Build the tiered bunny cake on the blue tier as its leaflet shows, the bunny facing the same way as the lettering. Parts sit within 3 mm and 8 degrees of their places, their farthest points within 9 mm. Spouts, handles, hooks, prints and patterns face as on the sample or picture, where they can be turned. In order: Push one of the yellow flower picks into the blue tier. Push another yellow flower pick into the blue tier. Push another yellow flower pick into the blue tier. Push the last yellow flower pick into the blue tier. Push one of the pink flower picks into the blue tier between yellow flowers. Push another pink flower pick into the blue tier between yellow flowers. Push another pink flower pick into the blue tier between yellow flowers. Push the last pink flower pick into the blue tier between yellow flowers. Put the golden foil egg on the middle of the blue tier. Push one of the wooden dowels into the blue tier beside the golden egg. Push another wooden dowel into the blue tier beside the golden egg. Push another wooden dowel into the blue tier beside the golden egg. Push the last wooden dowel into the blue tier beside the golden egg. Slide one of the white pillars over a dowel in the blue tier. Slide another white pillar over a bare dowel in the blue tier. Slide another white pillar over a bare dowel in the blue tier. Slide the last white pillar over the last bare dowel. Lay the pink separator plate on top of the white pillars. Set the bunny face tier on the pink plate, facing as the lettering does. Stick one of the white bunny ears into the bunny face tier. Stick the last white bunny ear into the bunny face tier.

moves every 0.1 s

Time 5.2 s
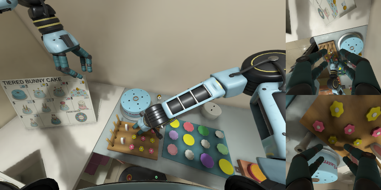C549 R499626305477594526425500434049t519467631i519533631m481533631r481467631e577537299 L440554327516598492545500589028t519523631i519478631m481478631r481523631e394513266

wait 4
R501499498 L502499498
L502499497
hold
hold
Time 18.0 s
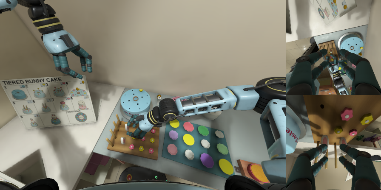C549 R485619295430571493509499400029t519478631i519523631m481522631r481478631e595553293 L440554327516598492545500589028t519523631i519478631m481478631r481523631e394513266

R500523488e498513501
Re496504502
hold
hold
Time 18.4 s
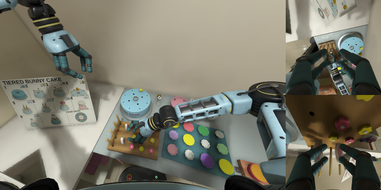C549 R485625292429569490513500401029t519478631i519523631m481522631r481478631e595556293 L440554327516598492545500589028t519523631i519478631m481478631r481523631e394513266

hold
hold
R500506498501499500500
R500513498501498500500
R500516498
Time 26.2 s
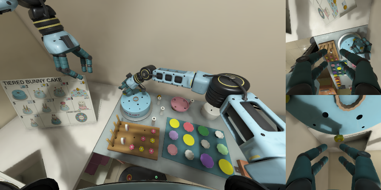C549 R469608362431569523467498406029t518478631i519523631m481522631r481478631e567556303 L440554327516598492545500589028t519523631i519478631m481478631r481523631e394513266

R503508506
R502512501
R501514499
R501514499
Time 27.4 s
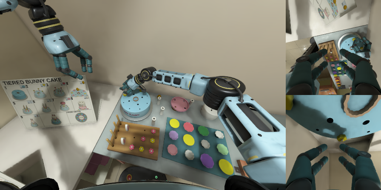C549 R469611363431569523467498406029t518478631i519523631m481522631r481478631e566559303 L440554327516598492545500589028t519523631i519478631m481478631r481523631e394513266

hold
hold
hold
hold
R504500488501496498500t500489500i500510500m500511500r500489500
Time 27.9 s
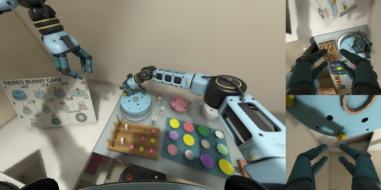C549 R469610363431569523467498406029t518477631i519523631m481522631r481478631e566558303 L440554327516598492545500589028t519523631i519478631m481478631r481523631e394513266

R507500476503492495500
R512500462504488491500i500509500e517482499
R515501452504485489500
R516501446504482487500
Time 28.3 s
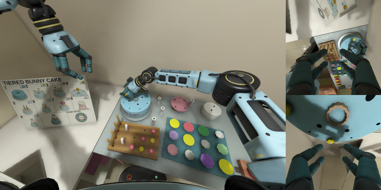C549 R472610352435574518479505402049t518467631i519532631m481532631r481468631e571553302 L440554327516598492545500589028t519523631i519478631m481478631r481523631e394513266

R517502443504481487500
R517502443504480487500
R517503443503479488500
R517504443502479488500
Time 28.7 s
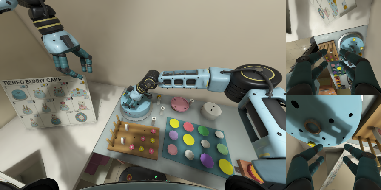C549 R477611334443582508501511401050t518467631i519533631m481532631r481467631e577547301 L440554327516598492545500589028t519523631i519478631m481478631r481523631e394513266

R517505442502478488500
R517505443502478489500
R517505442501478490500
R517506443501478490500
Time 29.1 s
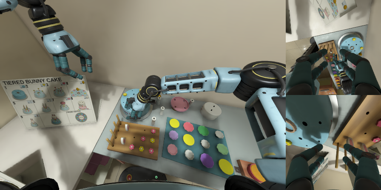C549 R483613316452588498525512404050t518467631i519533631m481532631r481467631e581544299 L440554327516598492545500589028t519523631i519478631m481478631r481523631e394513266

R517507442500478490500
R517508443500477491500e499495499
R516509443499477492500e497496500
R516511443499477492500e496497501
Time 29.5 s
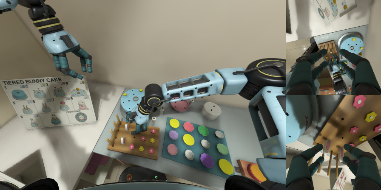C549 R488615298462592488549509413050t518467631i519533631m481532631r481467631e582542299 L440554327516598492545500589028t519523631i519478631m481478631r481523631e394513266

R516514443498477493500e494500502
R517518444498477493500
R516521447497478494500
R513523457498483495500
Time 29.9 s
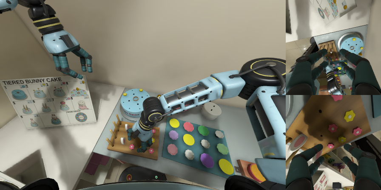C549 R493621280473594478569503428050t518467631i519533631m481532631r481467631e579542300 L440554327516598492545500589028t519523631i519478631m481478631r481523631e394513266

R509523470498488497500
R505517483
hold
hold
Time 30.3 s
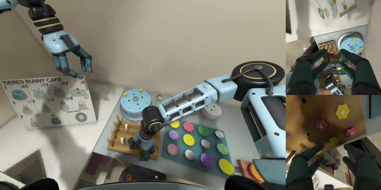C549 R495626275477594475574501433050t518467631i519533631m481532631r481467631e577545301 L440554327516598492545500589028t519523631i519478631m481478631r481523631e394513266

hold
hold
R501507499500497500500t500506500i500494500m500494500r500506500
R502513499500494500500t500512500i500488500m500488500r500512500
R502516499t500512500i500488500r500512500
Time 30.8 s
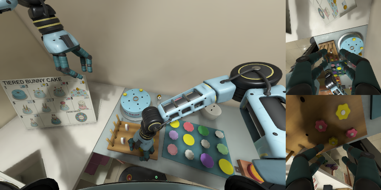C549 R495628274478594474576500435040t518472631i519528631m481528631r481472631e576546301 L440554327516598492545500589028t519523631i519478631m481478631r481523631e394513266

R501513499t500512500i500488500m500488500r500512500
R501508499t500502499i500497499m500497499r500503499
Rt500505499i500492498m500492498r500509498
R501501499t500501500i500498500m500499500r500502500
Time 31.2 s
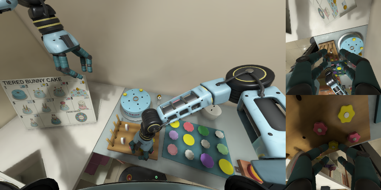C549 R495631274478594474578500437022t518481630i519519630m481518630r481482631e575548301 L440554327516598492545500589028t519523631i519478631m481478631r481523631e394513266

Rt500505499i500492498m500494499r500507498
Rt500509497i500487496m500490497r500511496
Rt500511496i500484494m500487495r500514494
Rr500510496
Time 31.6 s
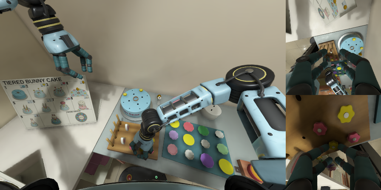C549 R495631274478594474578500437018t518484630i519518630m481509628r481493627e575548301 L440554327516598492545500589028t519523631i519478631m481478631r481523631e394513266

Ri500484494m500494498r500506498
Rt500506499i500489497m500500501r500499501
R501499499t500503500i500494499m500504502r500495502
R500496499
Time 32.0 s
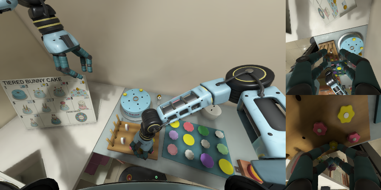C549 R495631274478594474578500437016t518485630i519516630m481508628r481493628e575548301 L440554327516598492545500589028t519523631i519478631m481478631r481523631e394513266

R500492499i500495499
R500485499t500502499i500495499m500503501r500497501
R501479499
R501471499
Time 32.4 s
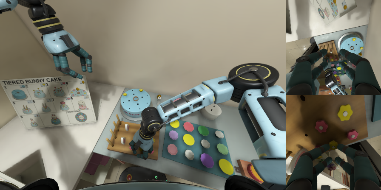C549 R495628274478594474578501437017t518484630i519517631m481512629r481489629e576546301 L440554327516598492545500589028t519523631i519478631m481478631r481523631e394513266

R502466502t500505499i500493498m500499500r500502500
R502465514500504499500i500492497m500497499r500503499
R504468527500510499500t500507499i500490497m500495499r500505499
R505472544501516499500t500507498i500489496m500495498r500505499
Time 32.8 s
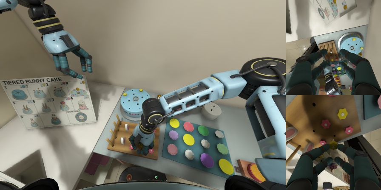C549 R495617278478594475575500434016t518484631i519517631m481510629r481491628e580541299 L440554327516598492545500589028t519523631i519478631m481478631r481523631e394513266

R507476555501520499500t500508498i500488496m500495499r500505499e518487491
R508480563501523499500t500505498i500492497m500501500r500499500
R509483565501524499500t500504499i500493498m500502501r500497501
R509486566501524499500t500503499i500495498m500504501r500496501 L501499499
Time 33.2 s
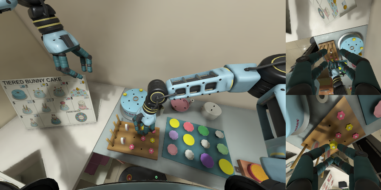C549 R497610297474595481558500419015t518485631i519517631m481509628r481492628e585538297 L440554327516598492545500589028t519523631i519478631m481478631r481523631e394513266

R509488567501524500500
R509491567501524500500t500502499i500496499m500504501r500497501
R509493567501525501500i500496499m500503501r500497501
R508497566501525501500
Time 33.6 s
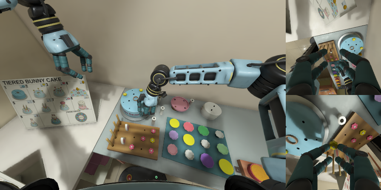C549 R500607319470595489535500406017t518484631i519517631m481512629r481489629e586538296 L440554327516598492545500589028t519523631i519478631m481478631r481523631e394513266

R508501563501523502500t500504499i500493498m500499500r500501500
R507507552501519502500t500505498i500491497m500496499r500504499
R505511538501514501500i500490497
R503510522501509501500i500491497
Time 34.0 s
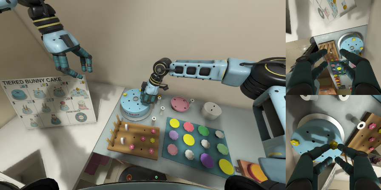C549 R502608337466594495513500401016t518485631i519517631m481510629r481491629e584541298 L440554327516598492545500589028t519523631i519478631m481478631r481523631e394513266

Rt500504499i500492498m500499500r500501500
Rt500503499i500494498m500502500r500498500
Rm500502501r500498501
hold
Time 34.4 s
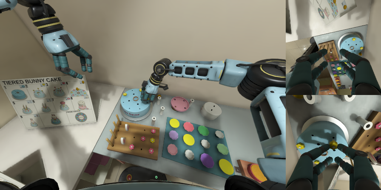C549 R502610340466594498509501400016t518484631i519517631m481511629r481490629e583542298 L440554327516598492545500589028t519523631i519478631m481478631r481523631e394513266

hold
hold
hold
R500500498
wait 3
R500500499499499501500
R500501499498498502500
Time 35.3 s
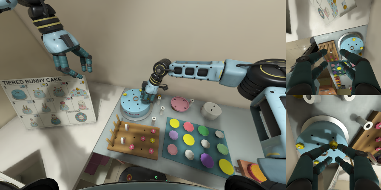C549 R502610339466594498509501400016t518484631i519517631m481512630r481490630e583542298 L440554327516598492545500589028t519523631i519478631m481478631r481523631e394513266

R501504499
R501507499
R501509499
R501509499
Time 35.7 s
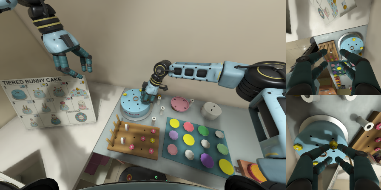C549 R502612339464593495511499401016t518484631i519517631m481512630r481490630e583544298 L440554327516598492545500589028t519523631i519478631m481478631r481523631e394513266

R501507499
hold
hold
hold
